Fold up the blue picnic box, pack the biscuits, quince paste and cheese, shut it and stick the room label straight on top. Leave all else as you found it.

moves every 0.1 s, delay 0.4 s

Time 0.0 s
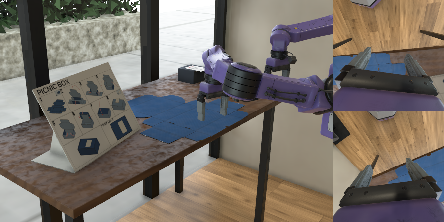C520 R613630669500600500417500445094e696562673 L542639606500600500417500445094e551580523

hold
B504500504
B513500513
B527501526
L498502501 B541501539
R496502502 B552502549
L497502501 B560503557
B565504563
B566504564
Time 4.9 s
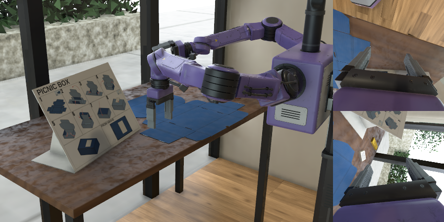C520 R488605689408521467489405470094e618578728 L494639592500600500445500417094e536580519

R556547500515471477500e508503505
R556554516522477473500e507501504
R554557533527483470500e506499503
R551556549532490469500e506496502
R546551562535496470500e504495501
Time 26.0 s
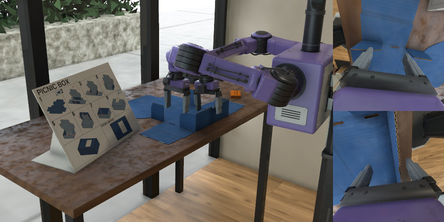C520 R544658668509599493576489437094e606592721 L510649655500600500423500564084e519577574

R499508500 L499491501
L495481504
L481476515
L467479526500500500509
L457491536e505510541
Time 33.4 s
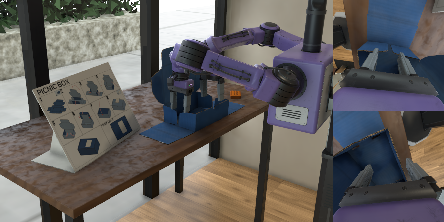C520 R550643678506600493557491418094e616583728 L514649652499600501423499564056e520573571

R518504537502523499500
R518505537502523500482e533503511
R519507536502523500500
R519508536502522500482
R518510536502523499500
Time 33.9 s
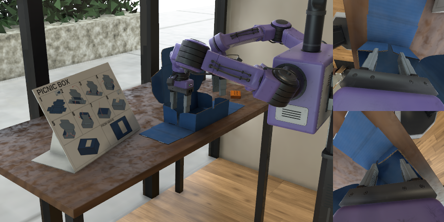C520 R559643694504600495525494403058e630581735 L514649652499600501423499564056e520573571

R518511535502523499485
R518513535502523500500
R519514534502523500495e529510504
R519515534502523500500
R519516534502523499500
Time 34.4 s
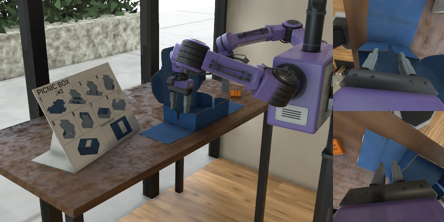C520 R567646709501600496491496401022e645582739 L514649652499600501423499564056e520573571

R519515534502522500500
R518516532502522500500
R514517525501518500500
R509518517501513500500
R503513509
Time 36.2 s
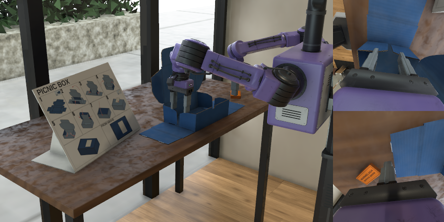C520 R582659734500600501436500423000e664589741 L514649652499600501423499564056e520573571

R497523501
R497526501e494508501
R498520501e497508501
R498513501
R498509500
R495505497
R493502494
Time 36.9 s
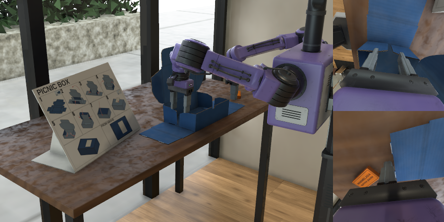C520 R581665735500600501436501423000e662590741 L514649652499600501423499564056e520573571

R493498494
R495494496
R496489498
R496486497
R494482496
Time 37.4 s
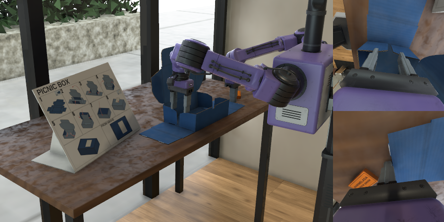C520 R580667733500600501436501423000e660591741 L514649652499600501423499564056e520573571

R493479494
R491479492
R490479490
R487480488e492495500
R485481485e488493499
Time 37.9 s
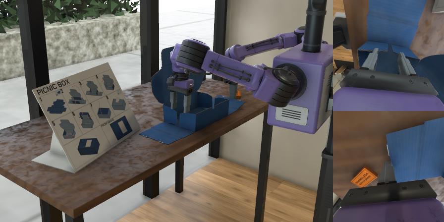C520 R580662732500600501436501423000e660589741 L514649652499600501423499564056e520573571

R483484482e485493499
R481488480
R478494477
R475500473
R473507471
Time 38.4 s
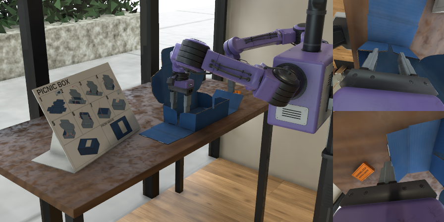C520 R576652728500600501436501423000e658586741 L514649652499600501423499563056e520573571

R474508472
R481507480e479500497
hold
L498509500
hold
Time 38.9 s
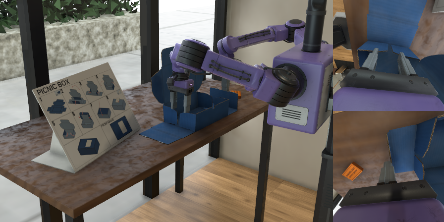C520 R567650717500600501436501423000e647582739 L514649652499600501423499564056e520573571

hold
R503514506
R508527513
R513537518
R513538517
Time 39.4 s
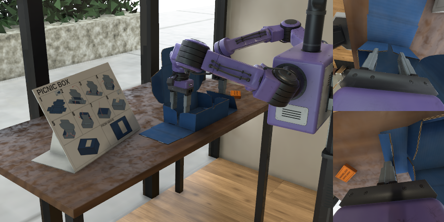C520 R564651713500600501436501423000e642582738 L514649652499600501423499564056e520573571

R509531512e507515503
R503522506e503512502
R499513502
R497508499
R495505496
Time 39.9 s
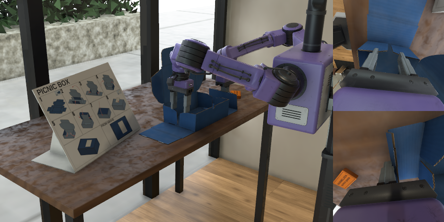C520 R568663719500600501436500423000e646586740 L514649652499600501423499564056e520573571

R493502495
R494498495
R495494497
R495487497
R494482496
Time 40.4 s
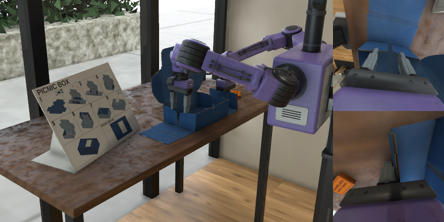C520 R568667719500600501436500423000e646589740 L514649652499600501423499564056e520573571

R492475493
R489470489e494488497
R484466483e488486495
R479466478e482484493
R475467473e475482490
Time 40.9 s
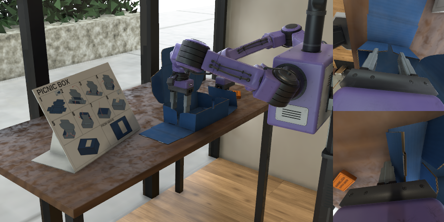C520 R567663718500600501436501423000e645587740 L514649652499600501423499564056e520573571

R473468471e472482488
R474465472
R477464475
R481476481
R485494485500500500528
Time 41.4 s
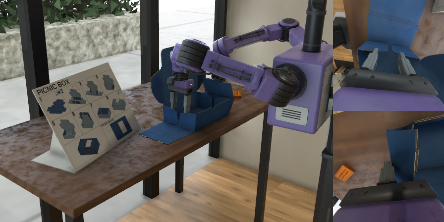C520 R560647708500600501436501423000e637579737 L514649652499600501423499563056e520573571

R490516491
R494529495499500500540e491514501
R497536500499500500529e494519504
R499536501500500501526e497519505
R497535502504500504500e499514504
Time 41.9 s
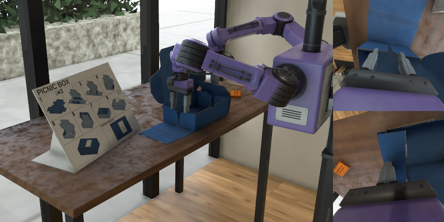C520 R553638700500600501436501423015e630573732 L514649652499600501423499564056e520573571

R495533501508500509480e501512504
R494531502511499512500
R495527504512499514464
R496521506512500514500
R498517508513500514491
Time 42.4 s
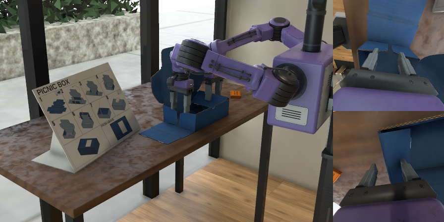C520 R552654699496600504436501423066e627580733 L514649652499600501423499564056e520573571

R499512509514500513500e502503501
R500509510515499511500
R500505508512499506500
hold
hold
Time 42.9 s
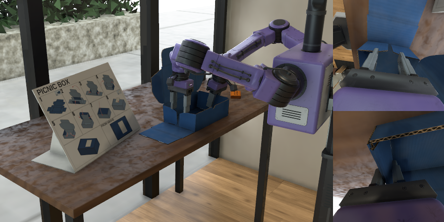C520 R550661700476595520436500423023e628581734 L514649652500600501423499564056e520573571

hold
hold
R499502504500501500477
hold
hold
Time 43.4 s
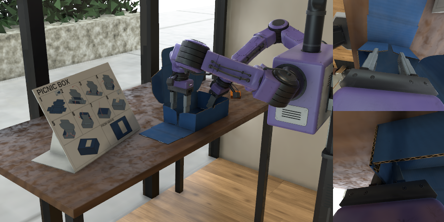C520 R550662702469590531437505423022e627581734 L514649652500600501423499564056e520573571

hold
hold
hold
hold
L502507505
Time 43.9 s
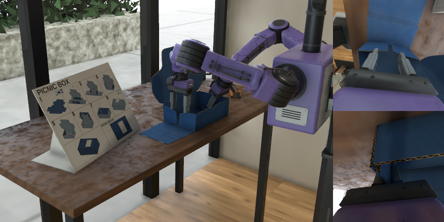C520 R550662702468590530436503423014e628582734 L514649652500600501423499564056e520573571

L505505508
L504495507
L500486502499499499500
L494481496499494500500
L492482490500487500500
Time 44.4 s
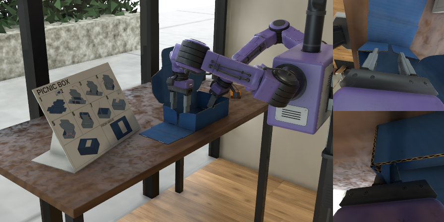C520 R550662702468590530436503423013e629582734 L514649653500600501423499564055e520573571

L488491486500481500500e501495487
L486499483500478500500
L484505482500477500500
L483506481500477500500
L483506481500477500500
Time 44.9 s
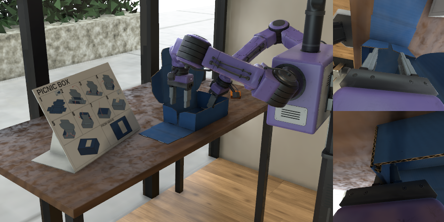C520 R550662702468590530436503423013e629582735 L513643652500600500417500556057e521570571

L483506481500477500489
L483506481500477500500e500501486
L483506481500477500483e500502486
L484507481500477500500e500502487
L484507481500477500489e501501488
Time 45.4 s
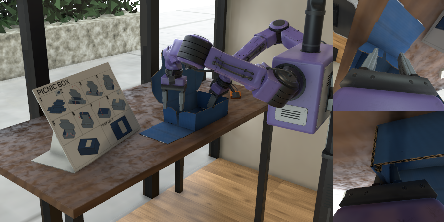C520 R550662702468590530436503423013e629582735 L506644644500600500403500525057e521569564

L484507481499477500500
L483507481500477500489
L483508481500477500500
L483509481500477500492
L483509482500477500500
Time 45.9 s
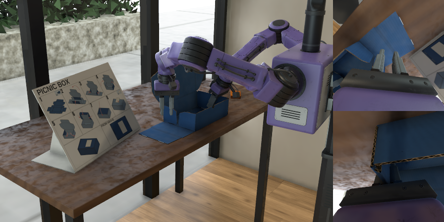C520 R550662702468590530436503423013e629582735 L499647636500600500401500490025e522569558

L484509482500478500495e500503491
L484510482500478500500e499504492
L485511482500477500500e500503492
L485512483500477500500e500503494
L485512484500478500500e500504495
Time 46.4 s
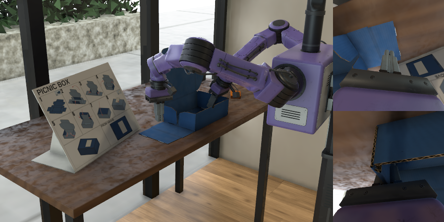C520 R550662702468590530436503423013e629582735 L492651627500600500410500456000e522569554

L488513487500482500500
L492515491500487500500
L497511496
hold
L500501500
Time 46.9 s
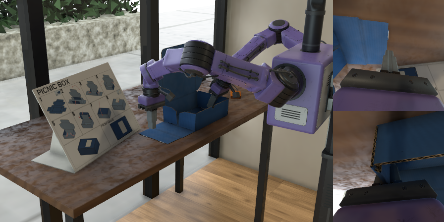C520 R550662702468590530436502423013e629582735 L485656620500600500430500429000e522570551

hold
hold
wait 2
L501499499
hold
hold
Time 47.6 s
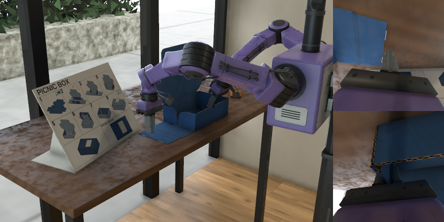C520 R550662702468590530436503423013e629582735 L484659618500600500436500423000e522572551

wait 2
L499512501
L498522502
L498525502
L499519502500499500500
L500512501
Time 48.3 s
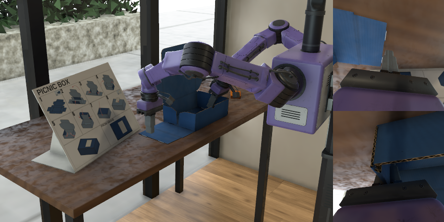C520 R550662702468590530436503423013e629582735 L484659618500600500436500423000e522571550

L501508501
L503504504
L505501507e499501503
L506497507e499500502
L504493504
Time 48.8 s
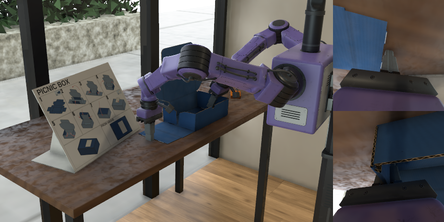C520 R550662702468590530436503423013e629582735 L484667619500600500437500423000e521574553

L502488502
L503485503
L504481504
L505479506
L506478508
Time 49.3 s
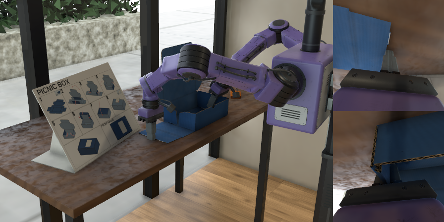C520 R550662703468590530436502423013e629582735 L485666620500600500437500423000e520574554

L508479510
L511480513
L513481516e503492505
L516483519e503493507
L517486521e502493510
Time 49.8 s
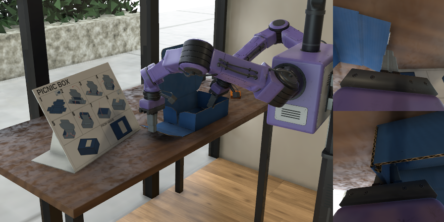C520 R550662703468590530436503423013e629582735 L486658622500600500437499423000e522570554

L520492524e502492515
L523499527e501494519
L525506530e500497523
R499501500502500498500 L523508529e500498524
L516507520e500499517
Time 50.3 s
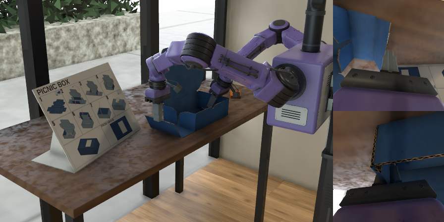C520 R550662703468590530436503423013e629582735 L492650629499600500437499422000e523566556

L509504510e500499509
Le499501502
L500500500
hold
L499502499
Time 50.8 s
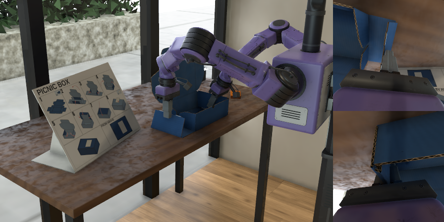C520 R550662703468590530436503423013e629582735 L501652640500600500437500423000e524564565

L495513494
L490526489
L486536484
L486537484
L490530488
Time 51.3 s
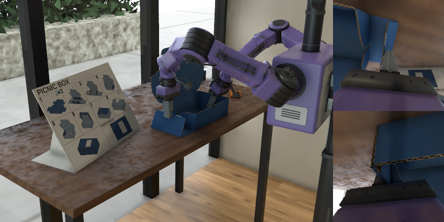C520 R550662702468590530436503423013e629582735 L501652640500600500437500423000e523564566

L495521494e495512499
L499512499
L501508502
L503504505
L504501507
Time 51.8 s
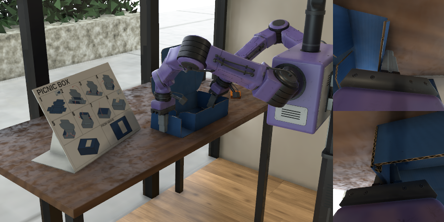C520 R550662702468590530437503423013e629582735 L496665634500600500437500423000e521570564

L504497506
L503492504
L503486504
L504480505
L506474508
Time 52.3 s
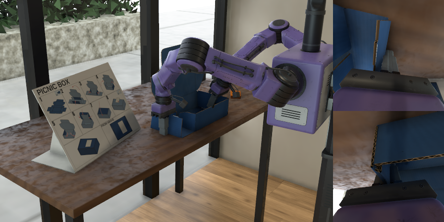C520 R550662702468590530436503423013e629582735 L497667635500600500437500423000e520571566

L509468512e506487500
L514465518e507486505
L519465523e508485510
L523467528e509483516
L525467530e510483518
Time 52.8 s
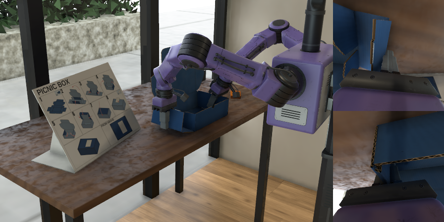C520 R550662703468590530436503423013e629582735 L498660636500600500437500423000e521568565

L523464528e511483517
L521463525e512484515
L517475520e509489514
L513493516500500500528e504496513
L508514510
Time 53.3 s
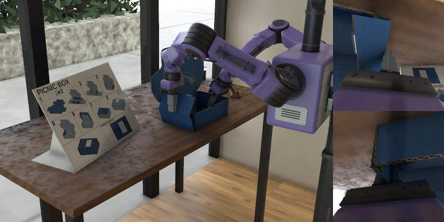C520 R550662702468590530436503423013e629582734 L507646647500600500437500423000e525562570

L504528505500500500540
L501535501500500499529
L499535499501500500526
L498534501504500505500
L498532503508500510480e497505499
